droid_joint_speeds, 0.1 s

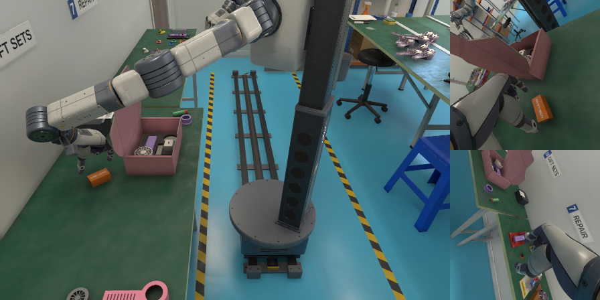R joints 53 70 -56 131 78 -49 -22, 449 -165 224, 34 5 -94, 25 96 15, 31, tips 15 15 124, 15 78 126, 6 43 74, -10 40 66, -22 39 59. L joints 54 74 -75 40 129 -96 -149, 381 638 73, 16 -6 -98, 25 97 -2, 56, tips 15 9 124, 21 -81 126, 6 -44 74, -10 -40 66, -21 -39 60. Torso joints 733. Camera -325 1088 671, 39 -70 -60, -87 -49 0

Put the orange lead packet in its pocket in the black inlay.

[0.00, 0.01, 0.00, 0.01, 0.01, 0.01, 0.00, 0.68, 0.000, 0.000, 0.000, 0.000, 0.000, 0.000, 0.000, 0.000, 0.000, 0.000, 0.000, 0.000, 0.000, 0.000, 0.000, -0.13, -0.26, 0.02, -0.41, 0.00, 0.01, -0.23, 0.42, 0.000, 0.000, 0.000, 0.000, 0.000, 0.000, 0.000, 0.000, 0.000, 0.000, 0.000, 0.000, 0.000, 0.000, 0.000, 0.000]
